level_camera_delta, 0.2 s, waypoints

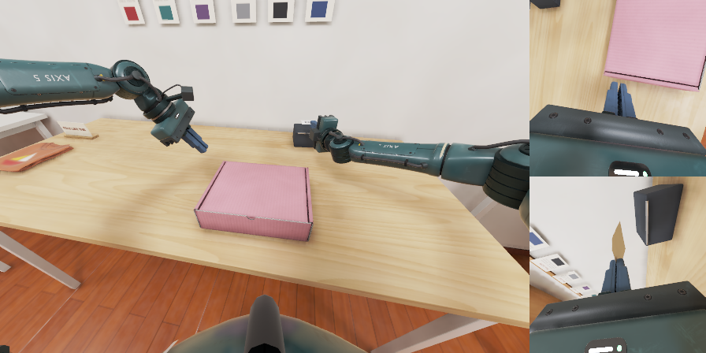R 181 250 634, -16 5 99, 0 100 -5, 0. L -179 245 450, 47 85 23, -15 34 -93, 3. Base. Head 0 38. Camera 1188, 0 62 79, 100 0 0

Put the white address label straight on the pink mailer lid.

R481486463500502500499 L500500500500500500503 B500500500 E500501
